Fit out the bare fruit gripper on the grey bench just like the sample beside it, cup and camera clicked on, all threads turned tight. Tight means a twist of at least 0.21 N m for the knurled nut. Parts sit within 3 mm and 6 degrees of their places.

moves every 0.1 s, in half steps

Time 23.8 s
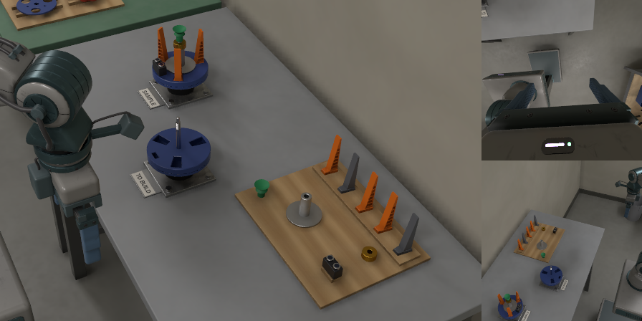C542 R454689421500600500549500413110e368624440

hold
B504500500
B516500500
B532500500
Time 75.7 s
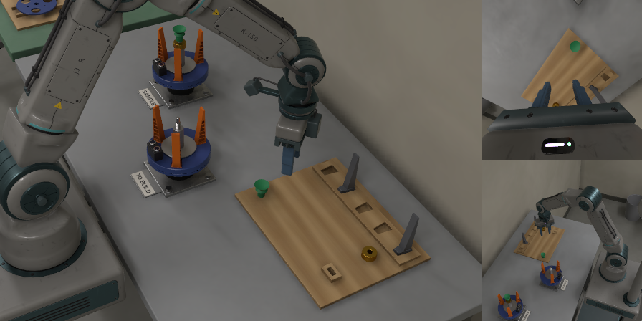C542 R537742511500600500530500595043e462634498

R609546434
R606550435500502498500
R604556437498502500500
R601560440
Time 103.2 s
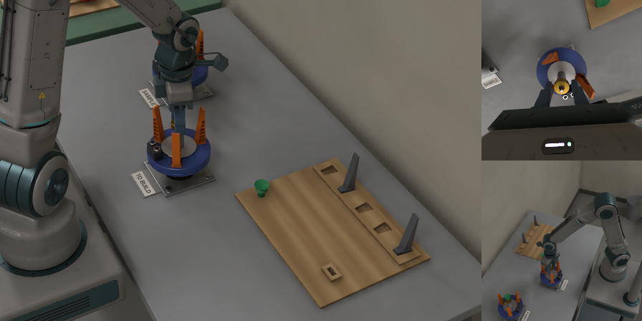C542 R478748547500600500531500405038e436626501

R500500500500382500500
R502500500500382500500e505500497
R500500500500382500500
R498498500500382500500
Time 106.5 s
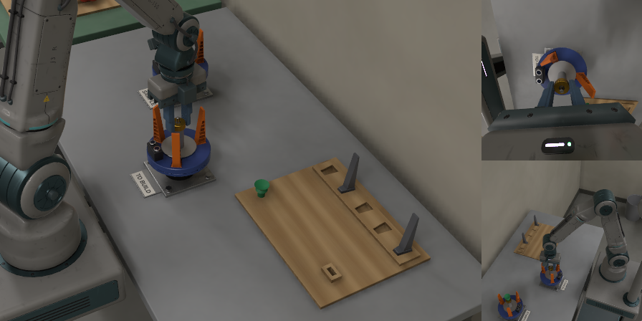C542 R478748547500600500584500554029e439626498

R500500498500616498500
R500500498500616500500
R500500500500618500500
R500500500500618500500
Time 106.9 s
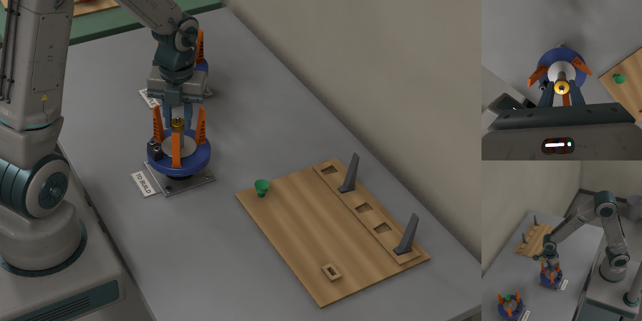C542 R478748547500600500597500476029e438626499

R500500500500616500500
R500500500500616500500
R500500500500618500500
R500500500500618500500
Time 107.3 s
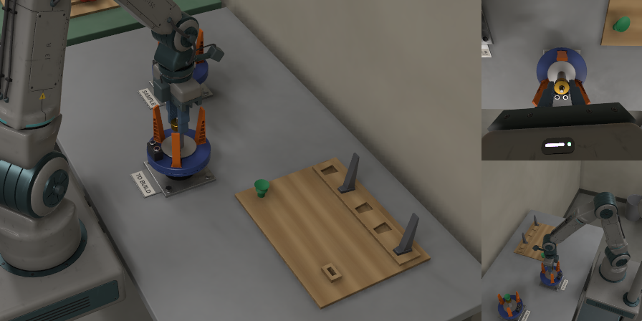C542 R478748547500600500548500412029e436626501

R500500500500616500500
R500500500500616500500
R500500500500618500500e483502513
R500500500500618500500
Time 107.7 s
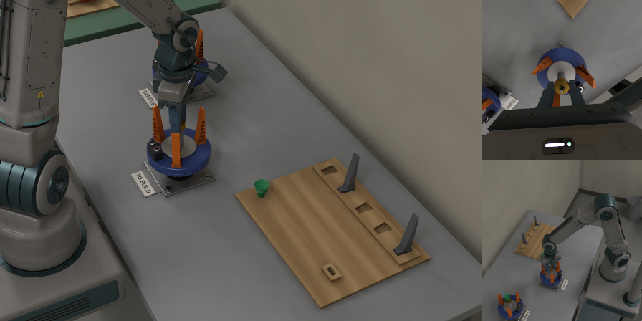C542 R478748547500600500469500405029e434627503

R500500500500616500500
R500500500500616500500
R500500500500618500500
R500500500500618500500
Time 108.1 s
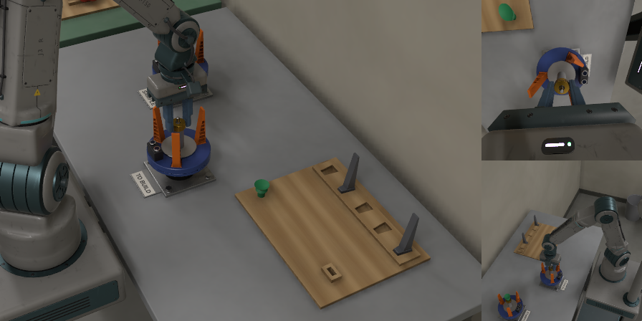C542 R478748547500600500409500458029e431627505

R500500500500600500500
R500500500500572500500
R500498500500542500500
hold
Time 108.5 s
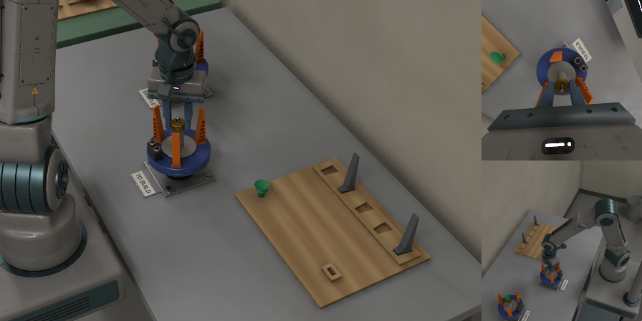C542 R478748547500600500401500511029e429628507

hold
R500498500500500500500
hold
R500498500500500500510
R500498500500500500509
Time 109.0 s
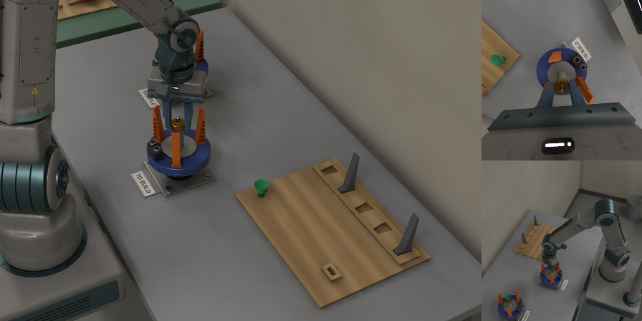C542 R478748547500600500401500513039e429628507

hold
hold
R498502498500498500500
R498502498500484500500
R500500500500464500500
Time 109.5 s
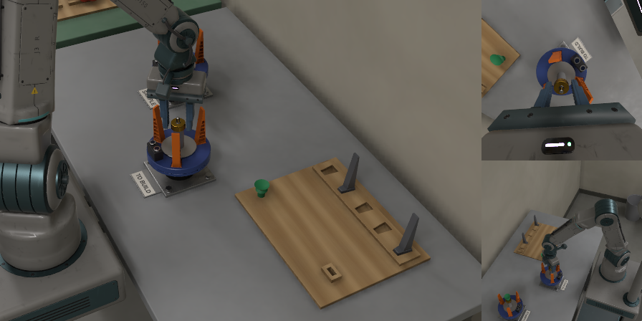C542 R478748546500600500400500509038e429628507

R502500500500430500500
R500500500500400500500
R500500498500384500500
R500500500500382500500
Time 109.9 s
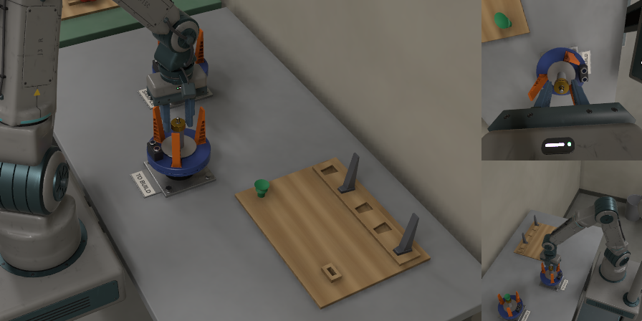C542 R478748546500600500414500450038e431627504

R500500500500382500500
R500500500500382500500
R500500498500380500500
R500500500500382500500
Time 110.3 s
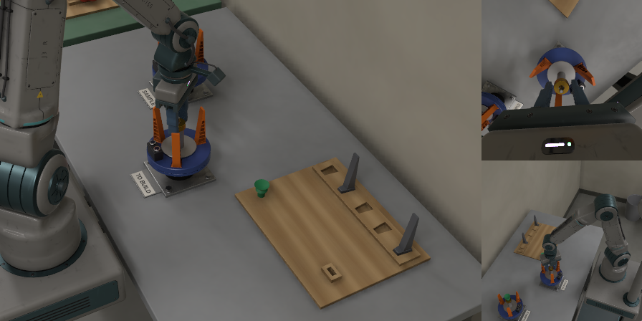C542 R478748546500600500479500402038e434627502

R500500500500382500500
R500500500500382500500
R500498500500380500500
R500498500500382500500e507498497
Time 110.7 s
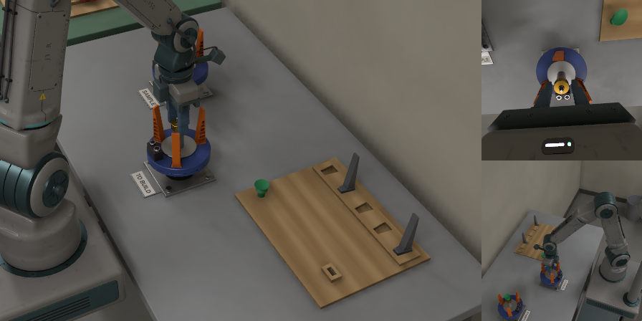C542 R478748546500600500558500419038e437626500

R500500500498382500500
R500500500498382500500
R502500500500380500500
R502500500500380500500
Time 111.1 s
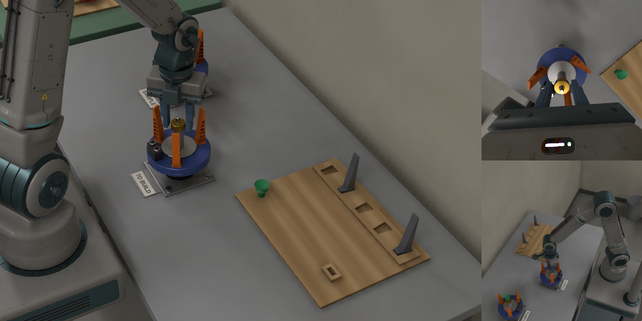C542 R478748547500600500599500489038e438626499

R500500500500382500500
R500500500500382500500
R500500498500382500500
R500500498500382500500
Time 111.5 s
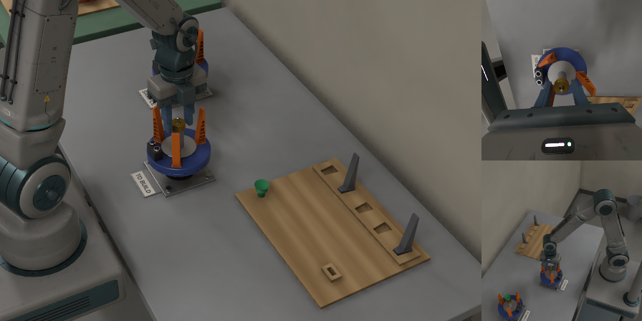C542 R478748547500600500575500566038e440626497

R500500500500382500500
R500500500500382500500
R500500500500390500500
R500500500500402500500
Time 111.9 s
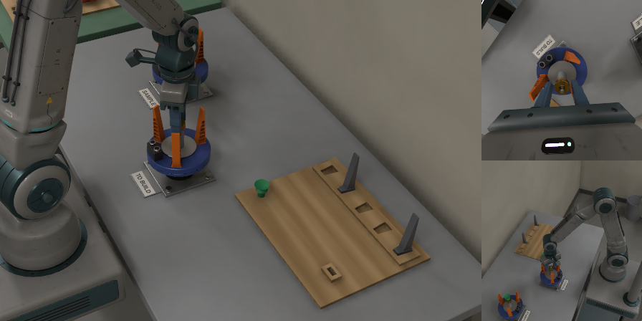C542 R478748546500600500504500600038e443626496

R500500500500426500500
R500500500500448500500
R498500500500472500500
hold
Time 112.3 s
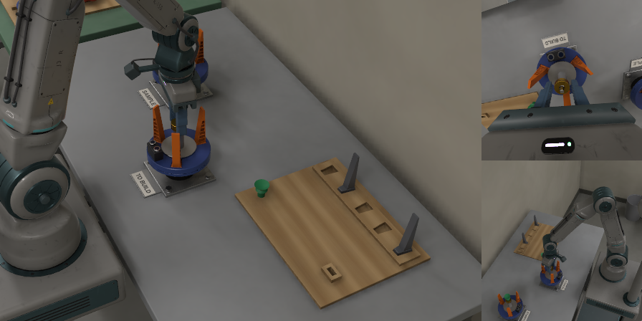C542 R478748547500600500464500593038e444626495

R500500500
R500500500500502500462
hold
hold
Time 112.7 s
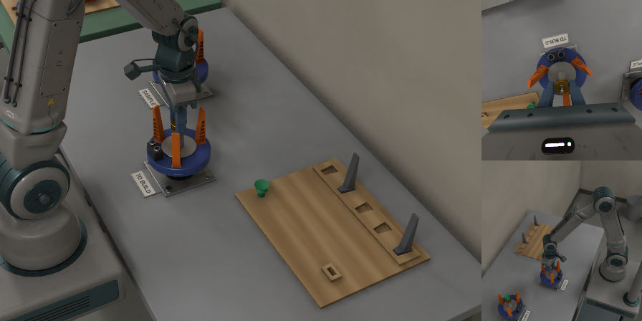C542 R478748547500600500464500593029e444626495

hold
R500500498500502500500
R500500498500516500500
R500500500500534500500
R500500500500568500500
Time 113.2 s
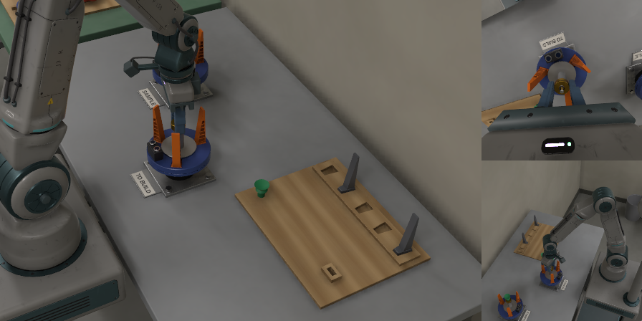C542 R478748547500600500479500598029e443626495

R500500500500596500500e486500511
R500500498500612500500
R500500498500614500500
R500500498500614500500
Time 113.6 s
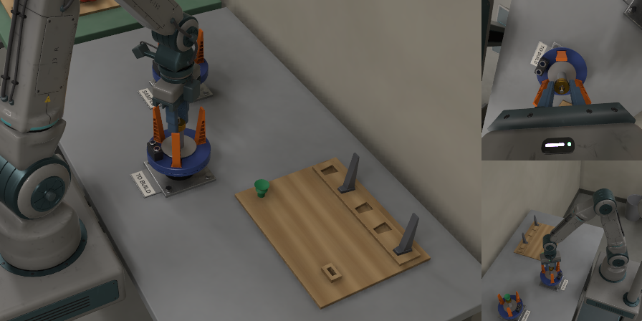C542 R478748547500600500554500584029e441626497

R500500498500616500500
R500500498500616500500
R500500498500616500500
R500500498500614500500
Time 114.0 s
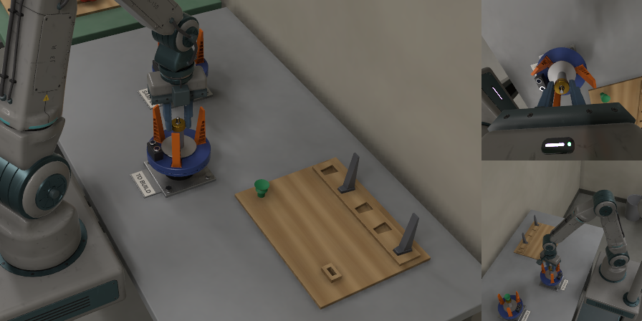C542 R478748547500600500598500519029e439626498

R500500498500614500500
R500500498500614500500
R500500498500616500500
R500500498500616500500
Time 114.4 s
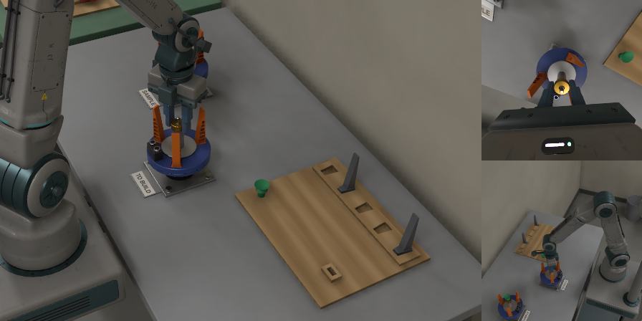C542 R478748547500600500582500442029e438626500

R500500498500616500500
R498500498500614500500
R498500498500614500500e484502511
R498500500500614500500
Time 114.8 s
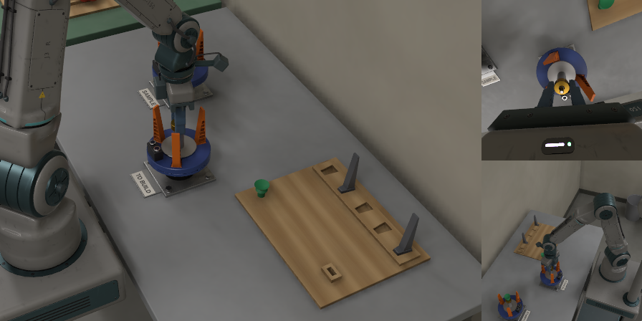C542 R478748547500600500515500401029e435627502

R498498500500616500500
R498498500500616500500
R498498500500616500500
R500498500500614500500
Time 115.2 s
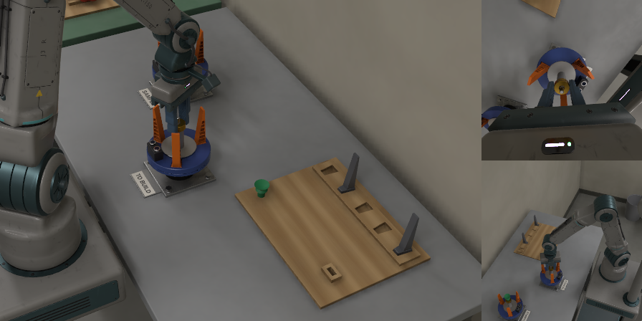C542 R478748547500600500439500421029e433627504

R500498500500614500500
R500498500500614500500
R500498500500612500500
R500500500500588500500e483502515
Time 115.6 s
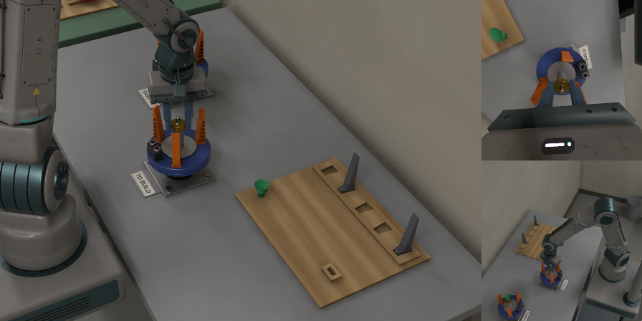C542 R478748547500600500401500486030e430627506

R500500498500558500500
R500500498500528500500
hold
R500500500500502500500
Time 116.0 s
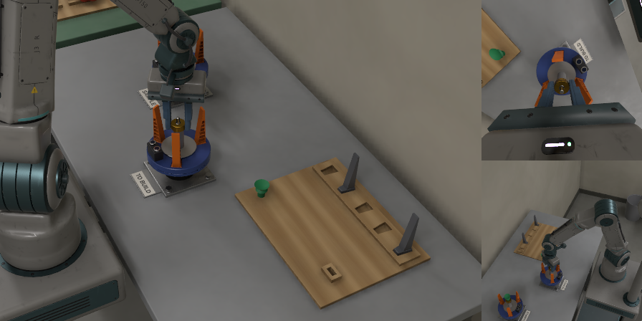C542 R478748547500600500400500504029e429628507

hold
hold
R500500500500516500500
R500500500500530500500
R500500500500538500500
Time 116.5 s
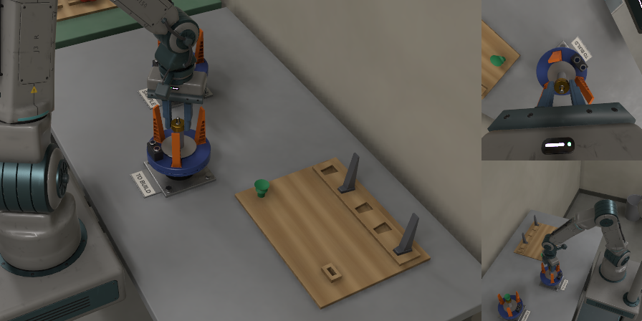C542 R478748547500600500401500516029e428628508

R500500500500536500500
R498500500500524500500
hold
hold
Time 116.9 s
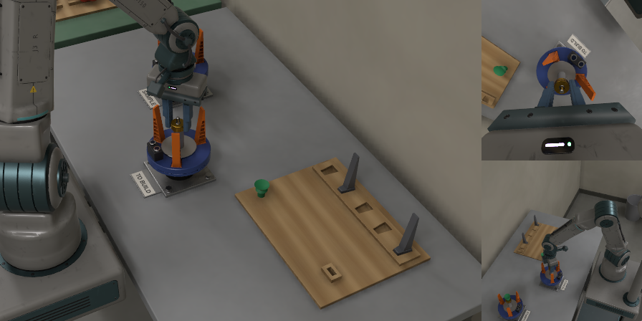C542 R478748547500600500404500529029e427628508

R500500498500502500510
R500500498500502500509
R500500500
hold
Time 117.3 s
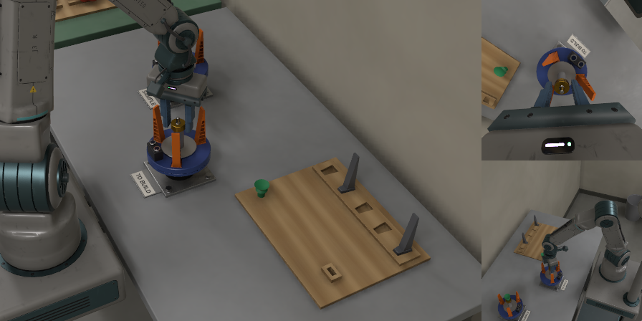C542 R478748547500600500405500530038e427628508

R500498500
R500488500
R500472498
R507452497500494500500
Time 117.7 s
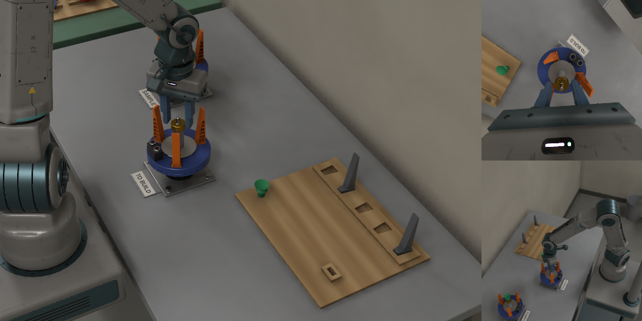C542 R478744546500600500405500530038e427627506

R516442493500484500510
R536454485500464500500
R553476478498446500500
R562500474498438500500
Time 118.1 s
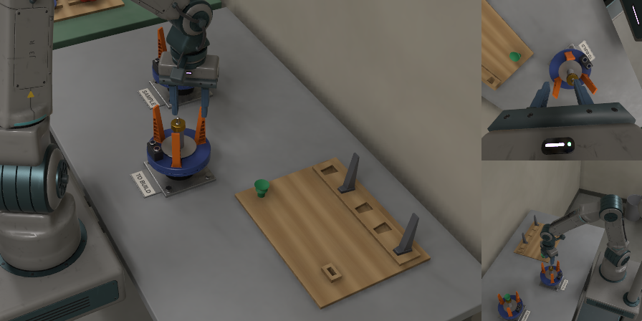C542 R486736543500600500400500502048e429625500

R564514474500436500500
R565522472500436500500
R567528472500436500500
R567536472500436500500
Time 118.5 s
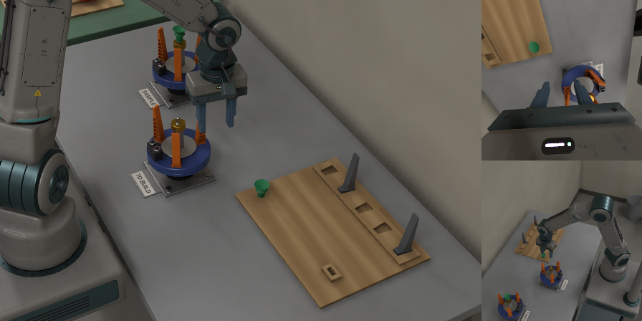C542 R500741538500600500409500459048e436628506

R567540472500436500500
R569546473500434500500
R569552473500436500500
R569562473500440500500
